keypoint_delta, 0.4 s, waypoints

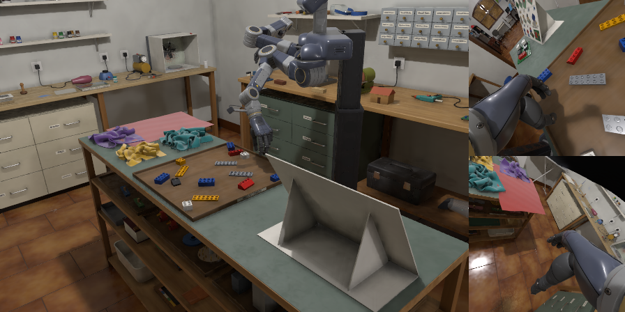R 171 397 2351, 0 100 0, -99 0 13, 96, tips 15 -12 123, 21 106 124, 4 106 125, -13 107 122, -28 104 102. L 76 626 1519, 0 100 -1, -41 1 91, 40, tips 15 -19 124, 24 -74 125, 6 -75 125, -10 -41 66, -21 -39 60. Base. Camera 707, -2 39 92, 100 5 0

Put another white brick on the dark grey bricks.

R499500499t500500500 L441511601496500505503501499t500500500i500500500r500500500l500500500 B500500500
